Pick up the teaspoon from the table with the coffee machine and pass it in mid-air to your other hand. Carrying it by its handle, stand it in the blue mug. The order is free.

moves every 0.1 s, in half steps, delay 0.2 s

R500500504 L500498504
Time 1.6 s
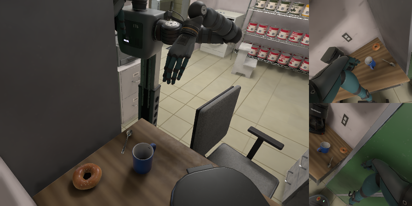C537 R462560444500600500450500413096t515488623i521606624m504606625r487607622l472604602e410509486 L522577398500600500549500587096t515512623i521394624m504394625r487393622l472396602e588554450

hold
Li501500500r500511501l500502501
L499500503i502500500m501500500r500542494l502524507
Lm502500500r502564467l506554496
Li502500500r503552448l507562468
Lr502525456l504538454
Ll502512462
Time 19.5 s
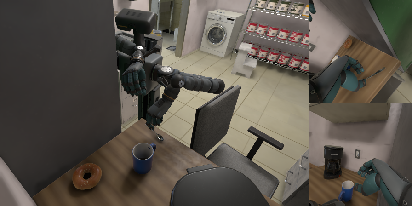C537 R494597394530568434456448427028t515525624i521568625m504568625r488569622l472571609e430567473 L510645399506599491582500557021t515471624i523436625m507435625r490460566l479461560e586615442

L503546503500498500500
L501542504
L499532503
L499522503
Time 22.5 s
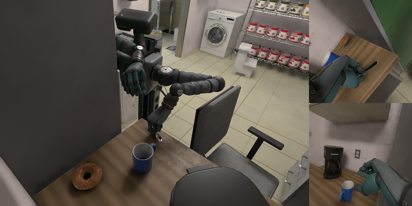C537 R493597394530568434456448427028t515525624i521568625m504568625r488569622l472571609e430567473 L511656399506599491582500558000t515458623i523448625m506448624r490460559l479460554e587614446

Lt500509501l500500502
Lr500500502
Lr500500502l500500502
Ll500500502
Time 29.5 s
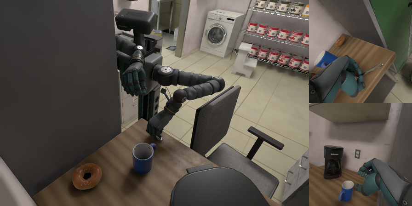C537 R493597394530568434456448427028t515525624i521568625m504568625r488569622l472571609e430567473 L511660398501600499586499551000t517464606i519447608m506457574r490460566l478461559e587615446

Lt501498498i501503498m500500497r500500497l501500498
hold
Lt501496498i501504498m500500497r500500497l501500497
Lm500500497r500500497
Lm500500497r500500497l500500498
Lm500500497r500500497l500500498
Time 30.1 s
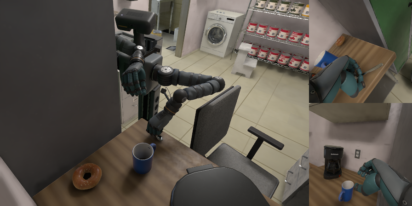C537 R493598394530568434456448427028t515525624i521568625m504568625r488569622l472571609e430567473 L511659398501600499586499551000t518464605i520448607m506457571r490460563l479461556e587615446

Lm500500497l500499498
Lm500500497r500499498l500499498
hold
Lm500499498l500499498
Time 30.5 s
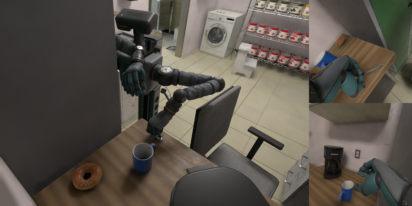C537 R493598394530568434456448427028t515525624i521568625m504568625r488569622l472571609e430567473 L511659398501600499586499551000t518464606i520449607m506456567r490460560l479460554e587615446

Lr500499499
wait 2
R498500505498498505500 L499492503r499499499
R498500505496498508500e495508491 L499484503
R498498507496498508500 L500478504
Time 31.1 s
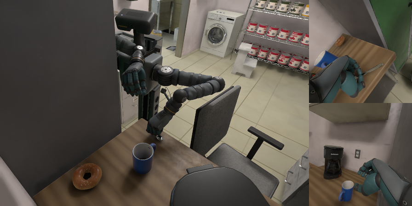C537 R493598394530568434456448427028t515525624i521568625m504568625r488569622l472571609e430567473 L511659398501600499586499551000t518464606i520449607m506455565r490459558l478459552e587615446

R498498507496496508500e495510491 L497476503
R496498508493496511500 L499470503
R495500508492496514500 L498462505
R497500510493496515500 L498464505
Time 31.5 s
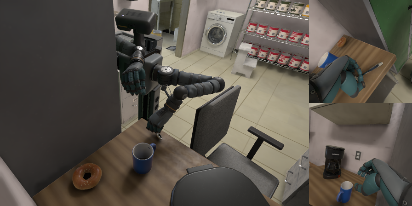C537 R493598395527568432462443427028t515525624i521568625m504568625r488569622l472571609e428568472 L511655399501600499586499551000t518464606i520449607m506455565r490458557l478459552e587615446

R497500510494496513500 L499470503
L499482503503498501500
hold
L499500503500500500500
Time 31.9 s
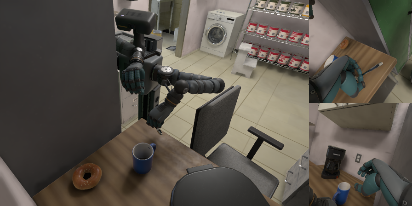C537 R492598396522567430469436429028t515525624i521568625m504568625r488569622l472571609e428568473 L511648399501600499586500551000t518464606i520449607m506455565r490458557l478459552e586615444

hold
R500498504498500501500 L499498503
R500498504496498506500 L496496500503496501500
R500500506496498512500e499506492 L490492495506492504500
R499502509492498518500e498510488 L484488491512488508500
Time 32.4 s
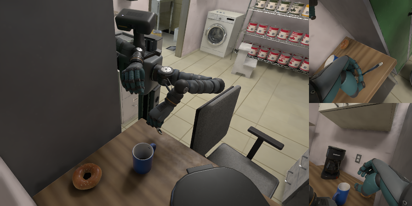C537 R492597396522567429471435430028t515525624i521568625m504568625r488569622l472571609e428568473 L511647399500600501585499552000t518464606i520449607m506455565r490458557l478459552e586615443

R499502509489496521500e499506492 L481484488517486511500
R496502508489492523500e493506494 L478480487519482512500
R495502508490490525500e486512492 L479478489522480513500
R495502508490490525500e486508497 L481476490526480512500
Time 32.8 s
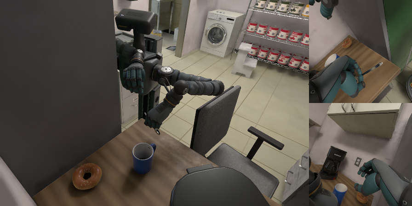C537 R492598397515565425482428433028t515525624i521568625m504568625r488569622l472571609e428569472 L507645396493599511580499560000t518464606i520449607m506455565r490458557l478459552e584616440

R497502510492490524500 L483474489526480512500
R496502508492490524500 L485474488526480512500
R496504508490490525500 L486474490527480509500
R496504508491492527500 L486472492528482507500
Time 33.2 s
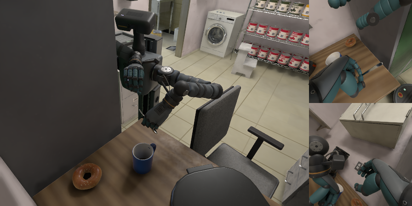C537 R491598398509562422501422438028t515525624i521568625m504568625r488569622l472571609e425570472 L503640394481594527570493571000t518464606i520449607m506455565r490458557l478459552e581617433

R497504510491492527500 L488470492528482507500
R497504510491494527500 L491470493528482507500
R499504509490494529500 L492472495530482506500
R498506507490494531500e510488511 L492470496530482506500
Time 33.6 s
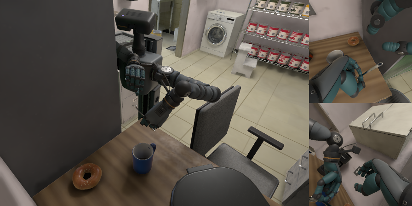C537 R490599399500557418524420445028t515525624i521568625m504568625r488569622l472571609e424568474 L500632392469584545559479578000t518464606i520449607m506455565r490458557l478459552e576617426

R498506507488494532500 L494470496527482505500
R497504510486494531500 L497468497527486505500
R497506510486492531500 L497466497528490507500
R496506508487492528500e507494506 L498468494525492506500
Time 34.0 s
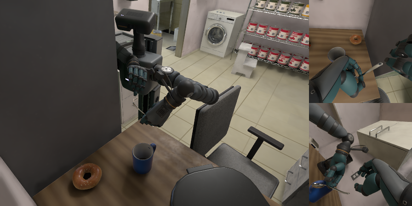C537 R490600400492549413543423453028t515525624i521568625m504568625r488569622l472571609e426566476 L498626391460572557551466579000t518464606i520449607m506455565r490458557l478459552e573617423

R496506508489494523500 L499472496523494504500
R499506509492494518500 L499476498517496505500
R498504507494496513500 L500482500512498504500
R498500505496498506500
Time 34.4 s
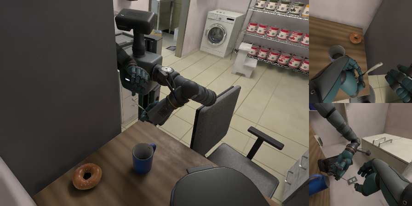C537 R489602401488539409560429462028t515525624i521568625m504568625r488569622l472571609e427564478 L498619390454559567548453574000t518464606i520449607m506455565r490458557l478459552e569617419

hold
R500500504500500500500 L500498504
hold
R500500500t500503500i500497500m500498500r500497500l500497500
R498504490499500503500t501506499m500499500r500496500l500496500
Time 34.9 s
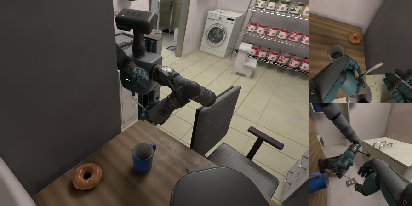C537 R489602401488536408564431465028t515525624i521568625m504568625r488569622l472571609e426564478 L498617390453555569549451573000t518464606i520449607m506455565r490458557l478459552e568616418

R496508478498498505500t502519495i500490498m500496499l500496500 L499500503
R496510472496496506500t500501500i500499500m500500501e504512482
R495512470496498506500t501511497i500493498m500496499e505514479
R497508475496498506500t499492503i500503501m500499501e499516479
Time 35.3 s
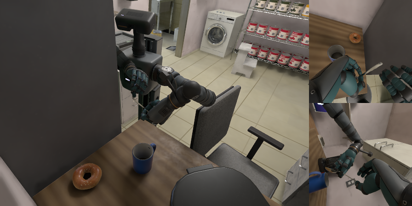C537 R489603397488535407566433466012t516536622i521562625m504566625r488565622l472568609e426566476 L498617390453555569549451573000t518464606i520449607m506455565r490458557l478459552e568616418

R496506484498498505500m500499500e493518481
R496502495t499492502e493512488
R498500501
hold
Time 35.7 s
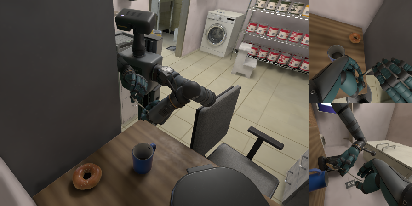C537 R488605392488533406569435469019t515530625i521564625m504565625r488565622l472567609e426569472 L498618390453555569548451573000t518464606i520449607m506455565r490458557l478459552e568616418

hold
R499498503t500503500i500497500m500497500r500497500l500497500
R498498501t500505500i500495500m500495500r500495500l500495500
Rt500505500i500495500r500495500l500495500
Rt500505500i500495500m500495500r500495500l500495500 Lt501495498i500502500
Rt500504500i500495500m500495500r500495500l500495500
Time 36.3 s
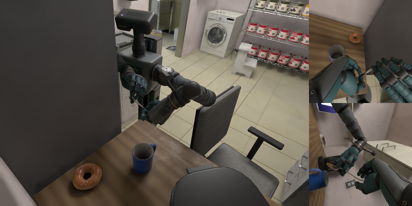C537 R488605391488533406569435469015t515532624i521562625m504562625r488563622l472565609e426569472 L498618390453555569549451573000t518464606i520449607m506455565r490458557l478459552e568616418

Rt500504500i500495500m500495500r500495500l500495500
Rt500505500i500494500m500495500r500494500l500495500
Rt500505500i500495500m500495500r500495500l500495500
Rt500503499i500498499m500499499r500494500l500494500
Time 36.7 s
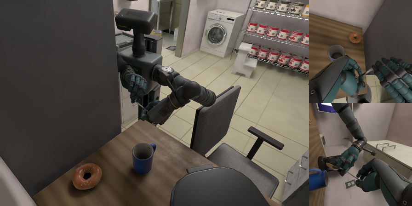C537 R488605391488533406569435469004t515537624i521556626m504556625r488556622l472558609e426569472 L498618390453555569549451573000t518463606i519449608m506455565r490458557l478459552e568616418

Rt501509496i499496497m500498498
Rt502516493i499493496m500497497
Rt502517494i499492497m500496498
Rt502515494m500495498
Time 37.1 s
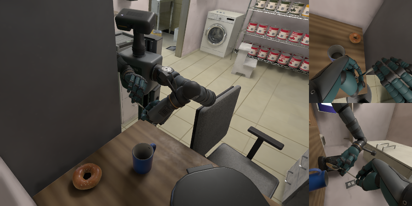C537 R488605391488533406569435469000t515538624i521553625m504555625r487550622l472552609e426569472 L498618390453555569549451573000t518463606i519449608m506455565r490458557l478459552e568616418

Rt502514495i500491497
Ri500491496 Lt500497498i500502499
Rm501494497 Lt500499499i500501499
Lt500501500i500499500
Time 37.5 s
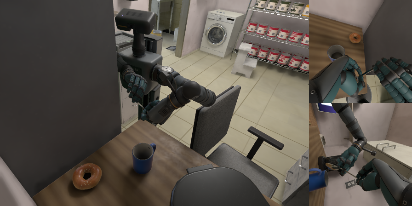C537 R488605391488533406569435469000t515541624i521553626m503555625r488549622l472551609e426569472 L498618390453555569549451573000t518463606i519449608m506455565r490458557l478459552e568616418

Lt500501500
Lt500502500i500498500
Lt500503500i500497500
Lt500506501i499492500m500500502r500500501l500501501
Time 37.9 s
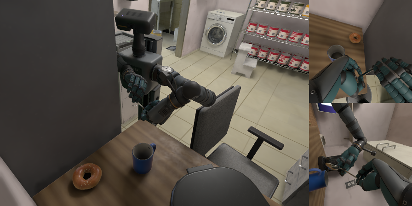C537 R488605391488533406569435469000t515541624i521553625m504555625r488549622l472551609e426569472 L498618390453555569549451573000t518464606i519448608m506455565r490458557l478459552e568616418

Lt500508500i499488500m500501505r500500502l501502503
Lt500505500m500501507r500502506l501503503
Lt500501500i499495500m500500506l501501505
Lt500501500i499497500m500500504r500500504l500500504
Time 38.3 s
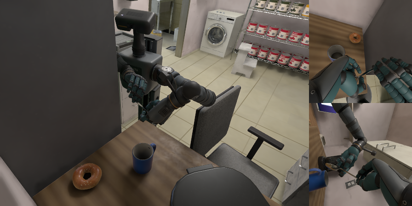C537 R488605391488533406569435469000t515541624i521553625m504555625r488549622l472551609e426569472 L498618390453555569549451573006t518470607i519440608m506456567r490458558l478460553e568616418

Lt499507500i499493500m500500503r500500502
Lt497512501i498488500r500500502l500500502
Lt497514506i498484506
Lt498515513i498483515r500500502
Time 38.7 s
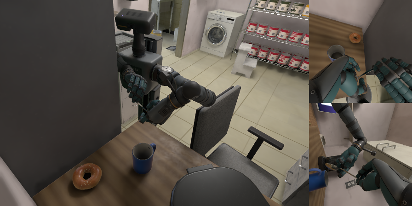C537 R488605391488533406569435469000t515541624i521553625m504555625r488549622l472551609e426569472 L498618390453555569549451573013t518473607i517433608m506456573r490459564l478461558e568616418

Lt500516516i499482516
Lt503519512i500483510
Lt502518505i500486502
Lt500513500i501490499
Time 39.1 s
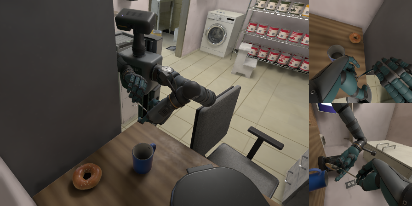C537 R488605391488533406569435469000t515541624i521553625m504555625r488549622l472551609e426569472 L498618390453555569549451573043t515492619i515411622m506456574r490460566l478461559e568616418

Lt498508498
hold
hold
L501498502
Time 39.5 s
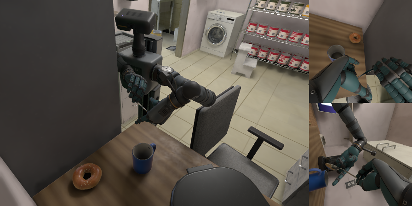C537 R488605391488533406569435469000t515541624i521553625m504555625r488549622l472551609e426569472 L498618390453555569549451573069t516510624i515396624m506456574r490460566l478461559e568616418

L507488491
L515478477498498501500
L522472468496494500500
L529472464495488498500
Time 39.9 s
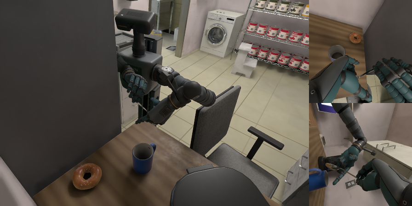C537 R488605391488533406569435469000t515541624i521553625m504555625r488549622l472551609e426569472 L499617388453555569548451573071t515512623i516396624m506456574r490460566l478461559e567616417

L523484475490480495500
L513502484483472495500
L509514490480468497500
L508520488480468497500
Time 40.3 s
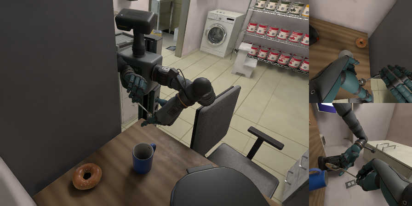C537 R488605391488533406569435469000t515541624i521553625m504555625r488549622l472551609e426569472 L504612381448559562541454579071t515512623i516396624m506456574r490460566l478461559e566614416

L512522481482470498500
L516522475481470501500
L518520474481470501500
L519520476482470502500
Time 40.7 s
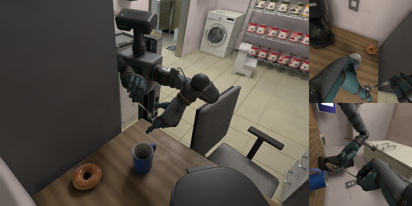C537 R488605391488532406569435469000t515541624i521553625m504555625r488549622l472551609e426569472 L506616376437568538519466592071t515512623i516396624m506456574r490460566l478461559e574616423

L517524477481470505500
L515526477479470506500
L514530476479470508500
L513534472480472509500e521502535
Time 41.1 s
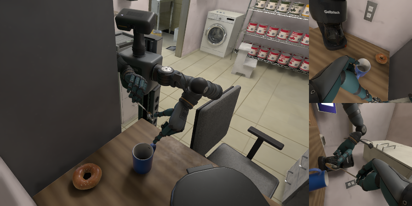C537 R488605391488533406569435469000t515541624i521553625m504555625r488549622l472551609e426569472 L510622368429570510495482598071t515512623i516396624m506456574r490460566l478461559e582616435

L510534475482474509500e513506525
L507528478484476508500e508504516
L501520485487482505500e503498509
L497514492491488503500
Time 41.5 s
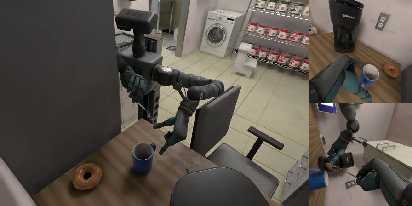C537 R488605391488533406569435469000t515541624i521553625m504555625r488549622l472551609e426569472 L513629361426566487478493597071t515512623i516396624m506456574r490460566l478461559e585616441

L497506499495492504500
hold
L501498502500500500500
hold
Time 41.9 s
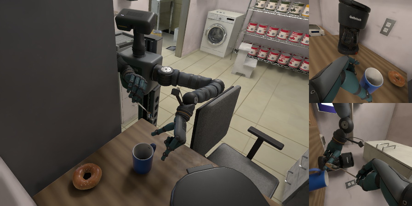C537 R488605391488533406569435469000t515541624i521553625m504555625r488549622l472551609e426569472 L513632358425562475468499595071t515512623i516396624m506456574r490460566l478461559e586616443

hold
hold
Lm500500504r500501501
Li502498499m499499520r500504511l501502505
Rt501513495m500493497 Li504498500m498471544r498489540l501499526
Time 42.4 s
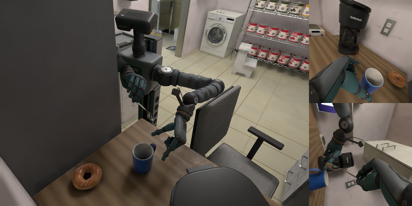C537 R488605391488533406569435469000t515541624i521553625m504555625r488549622l472551609e426569472 L513632358425562475468499595071t515512623i516396624m506456574r490460566l478461559e586616443

Li505498500m498445545r496460553l497476546
Lm499447529r498435542l492441540
Lm500462508r499445517l492438517
Lm500483500r501474501l497461498
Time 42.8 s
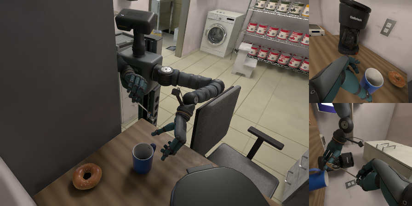C537 R488605391488533406569435469000t515540624i521553625m504554625r488549622l472551609e426569472 L513632358425562475468499595090t515513623i520395624m504420623r487439615l478452598e586616443

Lr500488498l500485493
L497500503l500493496
L488508502r500495499l499493497
L476518498
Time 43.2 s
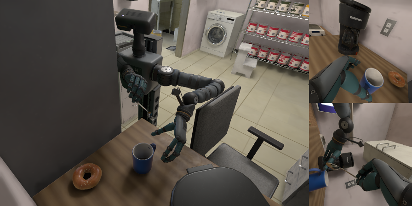C537 R488605391488533406569435469000t515540624i521553625m503554625r488549622l472551609e426569472 L513632358425562475468499595096t515512623i521395624m504394625r487396622l473401605e586616443

L464528494
L457536492499500498500
L457536492
L461532493t500497501i500503501m500503500r500503500l500502501
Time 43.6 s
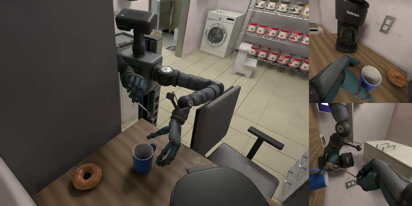C537 R488605391488533406569435469000t515540624i521553625m503554625r488549622l472551609e426569472 L507637357425562475468499595096t515512623i521395624m504394625r487393622l472396602e584617439

L471522496500500500500t500495501i500505501m500505500r500505500l500503502
L480516499i500505501m500505500r500505500
L489508500t500495501i500502500m500505500r500505500
Lt500494500i500494498m500505500r500505500l501502501
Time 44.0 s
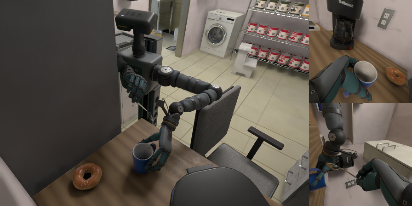C537 R488605391488533406569435469000t515540624i521553625m503554625r488549622l472551609e426569472 L499644355426562476468499595095t515509624i521400626m504397625r487397622l472397603e580618432

Lt500494500m500505500r500505500l501503502
Lt500495500m500505500r500505500
Lt500495500m500505500r500505500l500503502
Lt500499500m500505500r500505500l500505502
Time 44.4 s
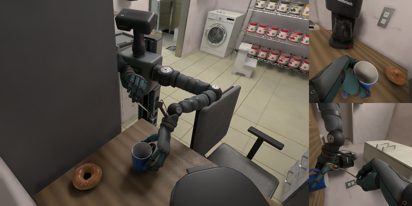C537 R488605391488533406569435469000t515540624i521553625m503554625r488549622l472551609e426569472 L499645355426562476468499595084t515502624i521400626m504404625r487404622l473402605e580619431

Lm500505500r500505500
Lm500505500r500505500l500502501
Lt500501500m500505500r500505500l500503502
Lt500499500m499500500r500499500l500507502
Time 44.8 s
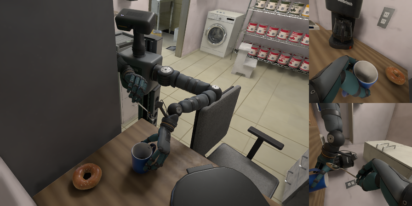C537 R488605391488533406569435469000t515540624i521553625m503554625r488549622l472551609e426569472 L499645355426562476468499595081t515500624i521400626m504409625r487410622l473406607e580619431

Lt500485501i500503501m500503500r500496500l500501500
Lt501470499i500511502m500506499
Lt502461496i500517503m500511499l500496499
Lt502466495m500514498
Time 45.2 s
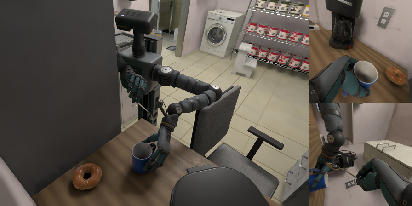C537 R488605391488533406569435469000t515540624i521553625m503554625r488549622l472551609e426569472 L499644355426562476468499595076t515497625i521401626m504410625r487409622l472410608e580619431

R499498503 L499496503t501466495i500514502m500518498r500502500l500501501
R500488500497504503500e500502496 L498486501
R499474498495506508500e499502496 L498472501i500515502
R500462496493510515500e504498500 L500456506500502500500t503466495i500513502m501517498
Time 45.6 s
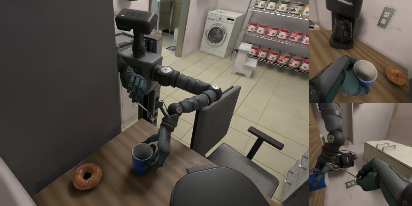C537 R488605391488532406569435468000t515540624i521553625m503554625r488549622l472551609e426569472 L499644354426562476468499595072t515494625i521404627m504409625r487409622l472407608e580619431

R500450494492514518500m501493496e512494504 L500446517502506499500
R502446493492514518500e515492505 L503454542500518500500
R500446494492512518500e513494501 L506468568498528501500
R500458494491510516500e509500495 L509470578498528501500
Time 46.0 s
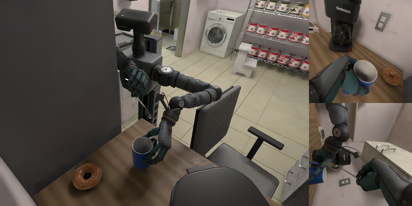C537 R488595389476525406573441466000t515540624i521553625m504554625r488549622l472551609e427568473 L499635357425563479472499596072t514494625i521404627m504409625r487410622l472409609e580618431

R499470496493508511500e505506490 L508464574501524502500
R497484499e501508491 L505468560501518502500
R498494501498502501500e500506496 L501476542501510502500
Re503504497 L500486523
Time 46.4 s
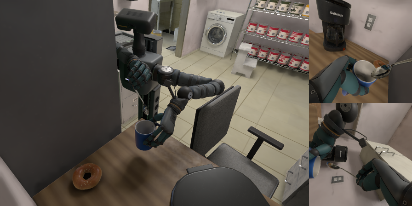C537 R488587387467518407576447463000t515540624i521553625m504554625r488549622l472551609e428567473 L501629372422562493490499600072t514494625i521404627m504409625r487410622l473409609e585616442

L499494509500502500500
hold
hold
R500502504502498506500 L498496507500502500500
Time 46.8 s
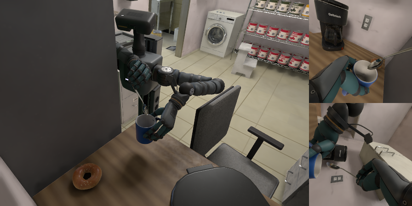C537 R487587387467517407576447463000t515540624i521553625m504554625r488549622l472551609e428568472 L501627376421562496494499600072t514494625i521404627m504409625r487410622l473409609e587616445

R500504506504496511500e490506495 L497492510
R501506508506494515500e483510494 L494488513500502500500
R503512508507490519500e487504499 L492484514499504498500
R505516507508488523500 L491474516499506498500
